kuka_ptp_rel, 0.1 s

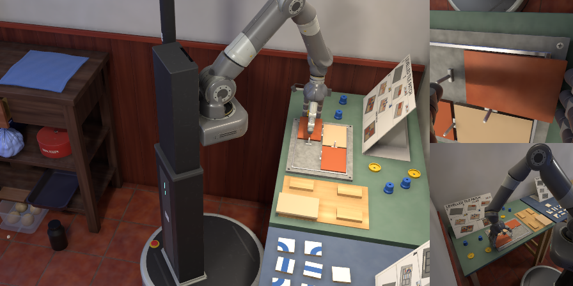R joints 3 37 13 114 -40 50 -39, 510 8 62, -14 -20 -97, 56 79 -24, 152, tips 0 -90 176, 30 89 178, 0 89 178, -30 89 178. Torso joints 824. Base. Camera -595 -1475 1390, 31 71 -63, 92 -40 1

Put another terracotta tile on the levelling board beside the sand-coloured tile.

PTP_REL {A1 0.31, A2 -0.27, A3 -0.16, A4 0.68, A5 -0.02, A6 -0.56, A7 0.01}
